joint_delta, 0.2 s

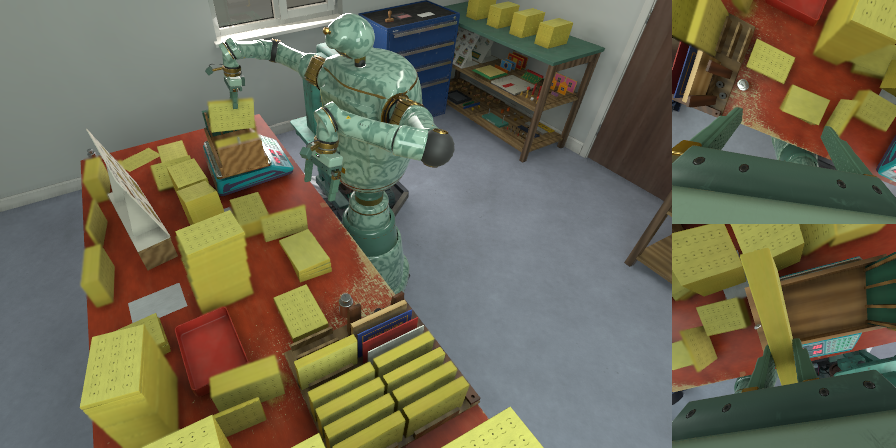R joints 131 92 -105 122 139 -127 89, 346 -442 398, 14 -3 -99, -23 -97 0, 24. L joints 122 60 -100 126 130 -106 100, 407 245 413, 24 0 -97, 1 -100 0, 110. Torso joints 387. Base. Camera 923 1062 1156, -42 -60 -68, -80 60 -4

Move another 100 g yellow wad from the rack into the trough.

R479546489483441527418497 L500499500500500500501500 B500500500
